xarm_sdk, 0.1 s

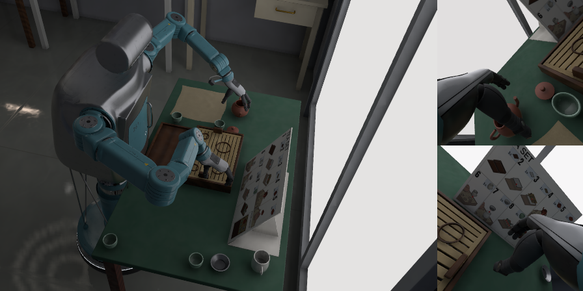R 479 -78 121, 0 0 -100, 100 -4 0, 69, tips 15 5 124, 21 88 125, 4 89 125. L 464 403 107, -1 0 -100, -99 13 1, 96, tips 15 12 123, 21 -106 124, 4 -106 125. Base. Camera 602 -1047 1280, -9 70 -71, 97 21 8
right.set_servo_cartesian([479.0, -78.1, 121.0, -179.9, 0.0, 87.4])
right.set_gripper_position(610)
right.move_thumb(15.3, 4.6, 124.1)
right.move_index(21.3, 88.4, 125.0)
right.move_middle(3.9, 88.6, 125.1)
left.set_servo_cartesian([464.4, 402.5, 107.1, 179.4, 0.1, -97.2])
left.set_gripper_position(850)
left.move_thumb(14.8, 12.0, 123.0)
left.move_index(21.0, -105.9, 124.1)
left.move_middle(4.2, -106.0, 125.5)
base.move(0.0, 0.0, 0.0)

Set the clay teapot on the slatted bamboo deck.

right.move_thumb(15.3, 5.5, 124.2)
right.move_index(21.4, 88.3, 125.1)
right.move_middle(3.9, 88.8, 125.2)
left.set_servo_cartesian([469.4, 417.1, 107.0, 179.4, 0.1, -81.0])
left.move_thumb(14.9, 12.1, 123.3)
left.move_index(21.5, -105.9, 124.2)
left.move_middle(4.2, -105.8, 125.3)
base.move(-0.3, -0.2, 0.0)
